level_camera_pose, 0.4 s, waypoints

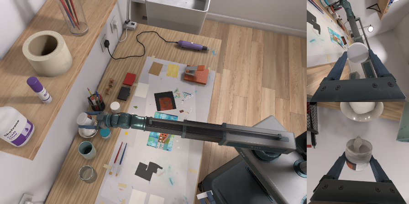R -359 1098 492, -96 26 13, -14 -1 -99, 66. L 230 1036 111, -26 0 97, 25 -97 7, 65. Camera 1252, 1 88 48, 100 -1 0
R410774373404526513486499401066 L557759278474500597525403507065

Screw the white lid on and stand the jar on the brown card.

R409772373403521514486500401056 L557759278474500597525403506056
